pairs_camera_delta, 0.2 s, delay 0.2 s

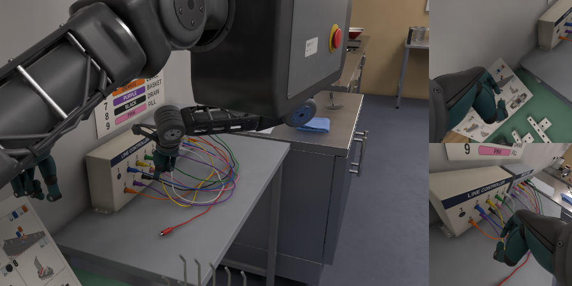R -166 104 1179, -23 94 26, 7 -25 97, 4, tips 18 33 105, 18 61 107, 6 44 73, -10 40 65. L -324 115 779, 18 94 27, 82 1 -58, 8, tips 17 -30 107, 18 -64 108, 6 -44 74, -10 -40 66. Base. Camera 672, 0 -92 -39

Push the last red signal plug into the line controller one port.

R: position x=+41 y=+64 z=-40 rotation rx=+3.4 ry=-29.7 rz=-7.0 grip=-3 thumb thumb_x=+0 thumb_y=+0 thumb_z=+1 index index_x=+0 index_y=+0 index_z=+2 middle middle_x=+0 middle_y=+0 middle_z=+2 ring ring_x=+0 ring_y=+0 ring_z=+0 | L: rotation rx=-0.1 ry=+0.0 rz=+0.0 grip=+1 thumb thumb_x=+0 thumb_y=+1 thumb_z=+0 index index_x=+0 index_y=+0 index_z=+0 middle middle_x=+0 middle_y=+0 middle_z=+0 ring ring_x=+0 ring_y=+0 ring_z=+0 | base forward=+0 left=+0 turn_left=+0.0
